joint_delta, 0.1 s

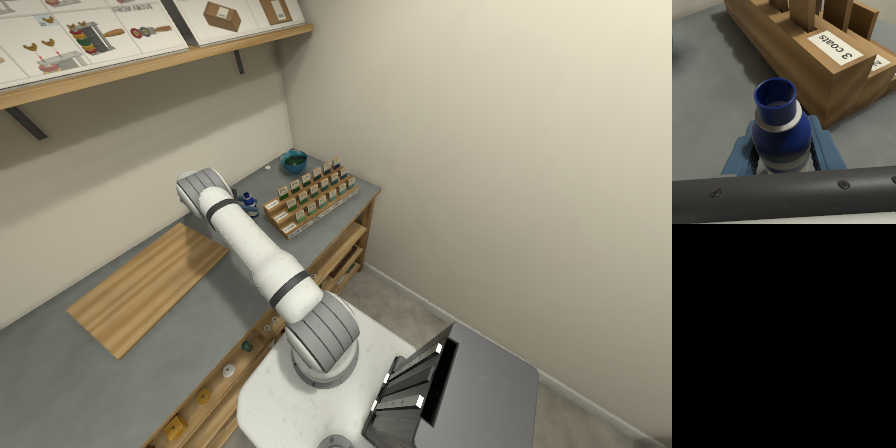R joints 9 70 59 -50 90 -43, 634 -268 902, -52 -69 -50, -80 60 -1, 40. Torso joints 547. Base. Camera -32 87 1574, 37 -53 -76, -82 -57 0

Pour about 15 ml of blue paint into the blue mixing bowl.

R500504499501498502460 B500500500
